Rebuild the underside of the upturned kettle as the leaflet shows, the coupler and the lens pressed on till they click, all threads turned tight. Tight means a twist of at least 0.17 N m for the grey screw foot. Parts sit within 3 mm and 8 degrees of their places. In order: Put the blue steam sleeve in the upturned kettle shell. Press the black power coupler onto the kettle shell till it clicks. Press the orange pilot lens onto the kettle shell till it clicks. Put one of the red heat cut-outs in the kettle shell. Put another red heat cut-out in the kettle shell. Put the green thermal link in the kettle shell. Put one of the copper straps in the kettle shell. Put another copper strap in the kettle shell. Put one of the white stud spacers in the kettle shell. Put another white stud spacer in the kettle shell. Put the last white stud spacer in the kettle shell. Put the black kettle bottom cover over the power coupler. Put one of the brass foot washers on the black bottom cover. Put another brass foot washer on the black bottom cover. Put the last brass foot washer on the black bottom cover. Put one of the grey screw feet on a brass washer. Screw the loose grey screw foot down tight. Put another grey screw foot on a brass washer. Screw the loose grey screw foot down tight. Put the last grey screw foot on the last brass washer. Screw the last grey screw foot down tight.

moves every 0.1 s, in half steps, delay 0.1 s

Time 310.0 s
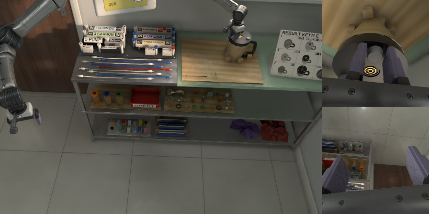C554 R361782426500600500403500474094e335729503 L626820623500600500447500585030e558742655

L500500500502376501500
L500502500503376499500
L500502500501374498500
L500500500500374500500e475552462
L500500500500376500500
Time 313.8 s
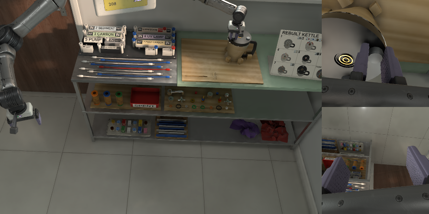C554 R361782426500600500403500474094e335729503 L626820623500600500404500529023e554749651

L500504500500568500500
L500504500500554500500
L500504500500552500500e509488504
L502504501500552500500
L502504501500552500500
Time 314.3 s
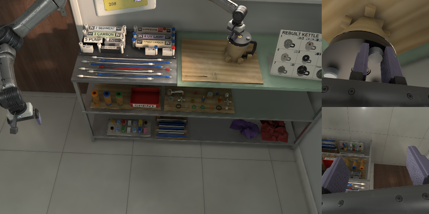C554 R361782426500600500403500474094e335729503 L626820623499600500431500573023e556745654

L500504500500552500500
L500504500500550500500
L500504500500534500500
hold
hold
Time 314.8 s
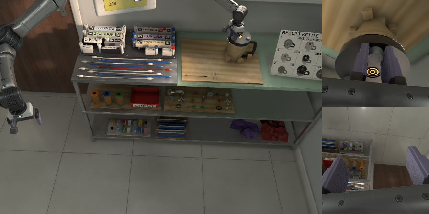C554 R361782426500600500403500474094e335729503 L626820623499600500465500594023e559740655

L498504499500514500500
L498504499500524500500
L498504499500520500500
hold
hold
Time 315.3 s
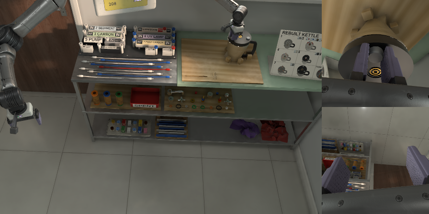C554 R361782426500600500403500474094e335729503 L626820623499600500474500597023e560739655

hold
L498502499
hold
L498502499500502500510
L498502499500502500508
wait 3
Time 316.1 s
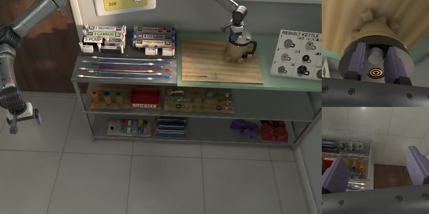C554 R361782426500600500403500474094e335729503 L626820623499600500476500597032e560739655

L502498501
hold
hold
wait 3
L500482500e489506502
L498460499500500500540e480512506
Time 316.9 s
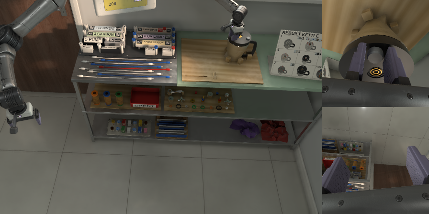C554 R361782426500600500403500474094e335729503 L626820623500600500476500597031e560739655

L492442497500500500540e467516507
L482436495500500500540e460522507
L465436491500500500540e447528504
L454442489500500500540e441532502
L454454489500500500540e455520504
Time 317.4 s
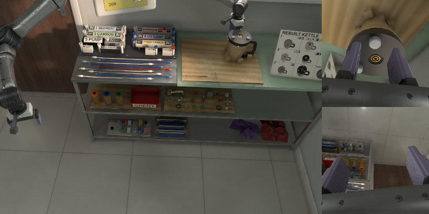C554 R361782426500600500403500474094e335729503 L622806622500600500476500597050e550744657

L466470490502500501535e471506508
L482484495
hold
L498500499
hold
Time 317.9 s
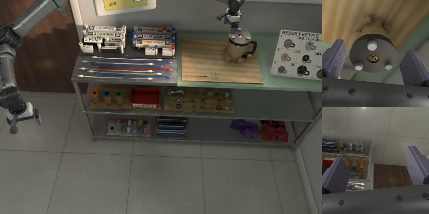C554 R361782426500600500403500474094e335729503 L615799620500600501476499597094e544746658

hold
hold
hold
hold
hold
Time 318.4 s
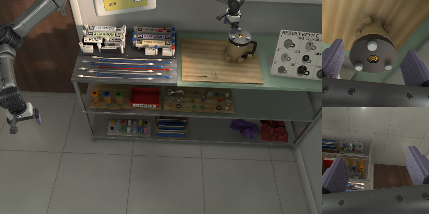C554 R361782426500600500403500474094e335729503 L615799620499600501476499597094e544746658

hold
hold
hold
hold
hold
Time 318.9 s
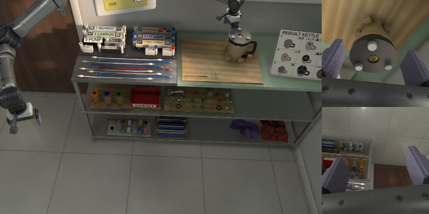C554 R361782426500600500403500474094e335729503 L615799620499600501476499597094e544746658

done
